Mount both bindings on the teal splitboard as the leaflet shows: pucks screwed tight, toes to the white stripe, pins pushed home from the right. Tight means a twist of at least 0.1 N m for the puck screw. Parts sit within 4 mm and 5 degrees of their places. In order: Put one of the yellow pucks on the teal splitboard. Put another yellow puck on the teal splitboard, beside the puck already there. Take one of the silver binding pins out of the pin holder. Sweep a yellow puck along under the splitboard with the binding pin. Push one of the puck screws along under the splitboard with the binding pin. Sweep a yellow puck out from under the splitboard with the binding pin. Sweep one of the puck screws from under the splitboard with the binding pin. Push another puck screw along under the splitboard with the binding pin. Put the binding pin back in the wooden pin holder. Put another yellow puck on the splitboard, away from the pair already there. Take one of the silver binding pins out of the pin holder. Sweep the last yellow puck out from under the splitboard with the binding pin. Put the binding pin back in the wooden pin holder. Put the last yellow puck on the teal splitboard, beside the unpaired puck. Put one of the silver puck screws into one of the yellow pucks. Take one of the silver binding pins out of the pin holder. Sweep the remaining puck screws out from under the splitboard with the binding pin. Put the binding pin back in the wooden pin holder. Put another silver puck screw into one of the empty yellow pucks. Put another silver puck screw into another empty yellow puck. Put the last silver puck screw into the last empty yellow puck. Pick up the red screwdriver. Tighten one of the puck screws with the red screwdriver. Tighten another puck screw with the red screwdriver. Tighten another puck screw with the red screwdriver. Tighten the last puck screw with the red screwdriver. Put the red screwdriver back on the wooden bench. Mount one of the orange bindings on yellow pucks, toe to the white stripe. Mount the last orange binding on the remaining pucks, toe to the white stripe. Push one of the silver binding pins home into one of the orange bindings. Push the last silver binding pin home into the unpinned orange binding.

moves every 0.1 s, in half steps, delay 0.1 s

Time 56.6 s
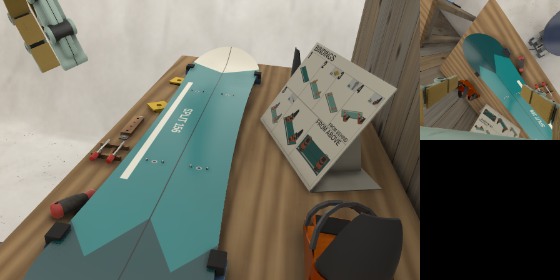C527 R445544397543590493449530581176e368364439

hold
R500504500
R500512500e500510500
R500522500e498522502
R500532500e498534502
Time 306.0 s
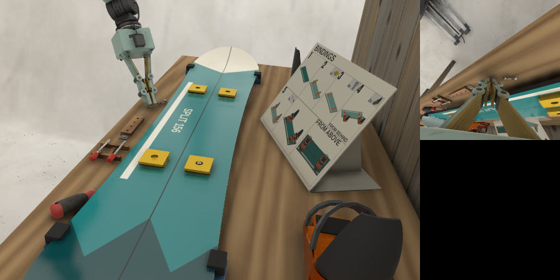C527 R454620563537576447582500557003e363462562

R498502512464500474500
R501502508478500484500
R499500504489500492500
R500500502496498497514
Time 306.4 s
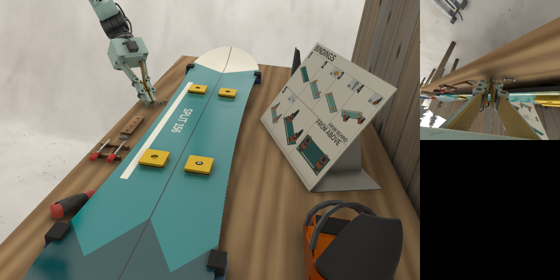C527 R453621565547557433582500557003e363474578

hold
hold
hold
R500498498500502500526
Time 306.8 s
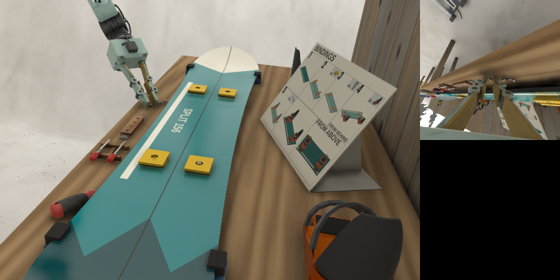C527 R453621565548556432581500558020e363475579

R500482498502502500500
R500462498505500505500
R501460494522500516500
R506476491538500526500
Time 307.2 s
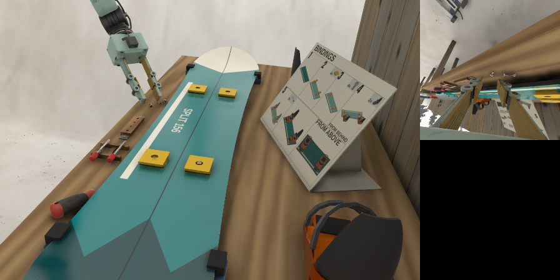C527 R453616564547559434582500558046e362472577

R508486485547500534500
R510490489551500536500
R509490491549500534500
R509490491548500532500
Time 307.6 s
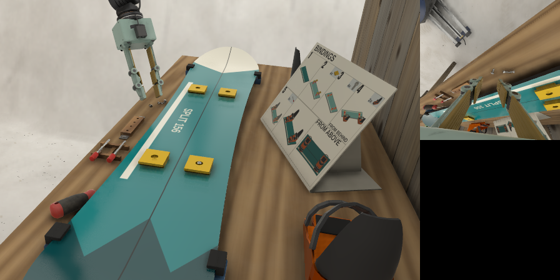C527 R455612562527587460582501558046e361454553

R509492491544500529500
R510492489542500529500
R507494493540500527500
R507494493539500524500
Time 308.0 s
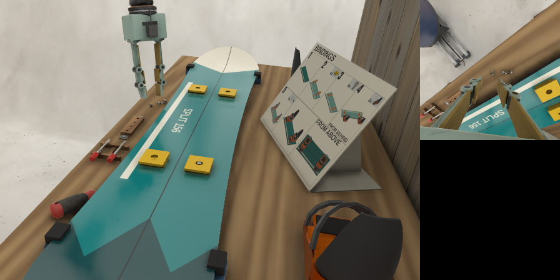C527 R456611560511598483582501558046e364451540

R507494495533500521500
R505496497522500514500
R502500498513500506500
R500500500
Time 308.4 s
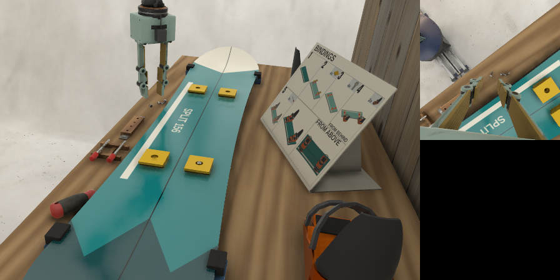C527 R457610559499600502582500558046e370452529

hold
hold
hold
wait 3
R500522500500506502472
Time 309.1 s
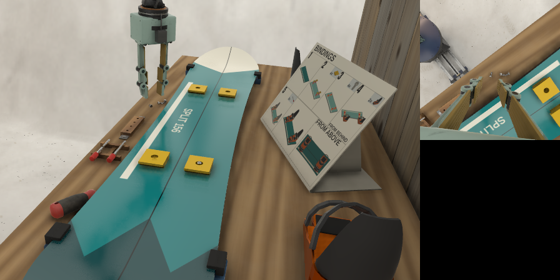C527 R457610559499600503582499558046e370452528

R500542502500512502500
R500552502500512500500
R500540502500510500500
R500530500500506498500
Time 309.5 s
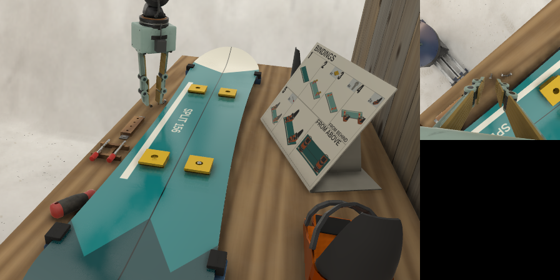C527 R457618559498600503585500552028e374456529

R500522500
R500514500
R500510502
R500506500
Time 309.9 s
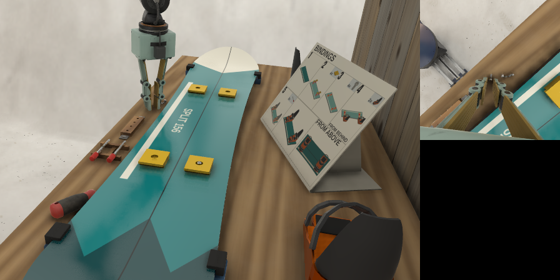C527 R457622560498600503586500550018e376458530

hold
R500504500500500500491
R500504500500500500491
R500504500500500500491
hold
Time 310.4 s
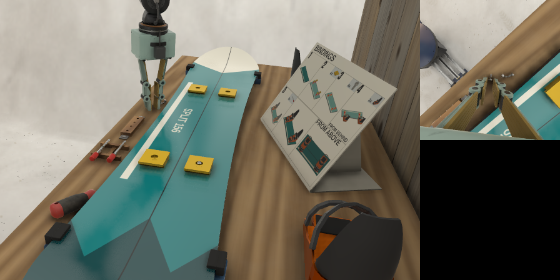C527 R457622560498600503586500550014e376458530

R500504500500500500490
hold
hold
hold
R500478500
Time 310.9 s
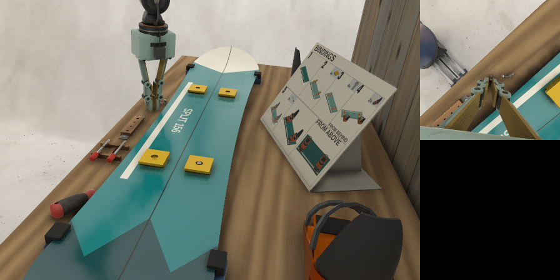C527 R457622560498600503587500550009e376458530

R506450503498498498500
R527432510488496488500
R551436520475494476500
R569444527465492468500
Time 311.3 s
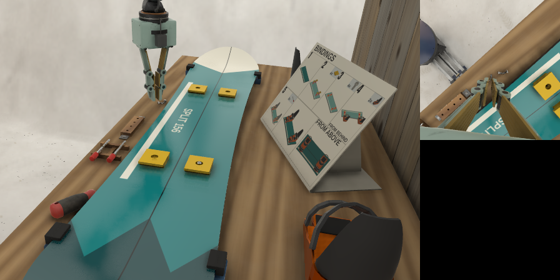C527 R461612561504600499585497552009e372454530

R578452531459490463500
R582462533458490461500
R582468533458490459500
R584474534458490459500
